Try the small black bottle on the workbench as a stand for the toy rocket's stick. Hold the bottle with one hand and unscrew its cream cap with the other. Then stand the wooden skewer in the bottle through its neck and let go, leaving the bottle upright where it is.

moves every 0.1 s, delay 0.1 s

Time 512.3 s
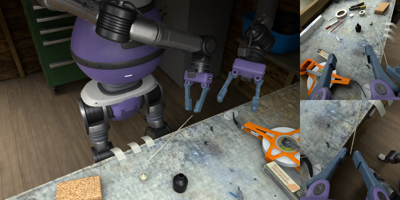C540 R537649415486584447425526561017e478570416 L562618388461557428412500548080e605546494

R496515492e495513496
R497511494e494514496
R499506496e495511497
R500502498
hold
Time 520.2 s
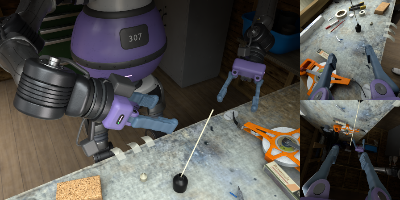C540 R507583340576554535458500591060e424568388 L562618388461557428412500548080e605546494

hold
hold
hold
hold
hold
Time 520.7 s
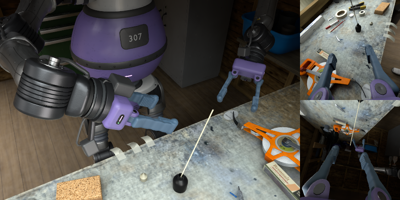C540 R507583340576554535458500591060e424568388 L562618388461557428412500548080e605546494

done
